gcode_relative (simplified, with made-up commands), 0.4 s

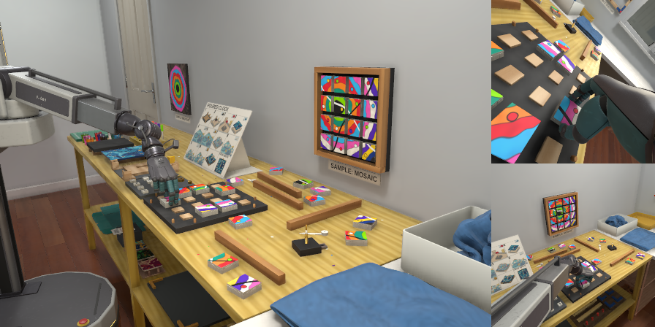R 569 -473 841, 0 1 -100, 29 -96 -1, 46, tips 15 14 122, 24 75 123, 6 75 123, -8 29 64, -17 31 56. Base. Camera 530 -1751 1289, 21 94 -26, 97 -23 -4

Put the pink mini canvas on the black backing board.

G91 G1 X-0.1 Y-0.5 Z7.3 A0.0 B0.0 C0.0 S50.2
M100 (thumb) -2.0 -27.2 6.4
M100 (index) 1.4 18.6 2.2
M100 (middle) 0.1 14.8 3.3
M100 (ring) -0.5 -0.1 -0.2
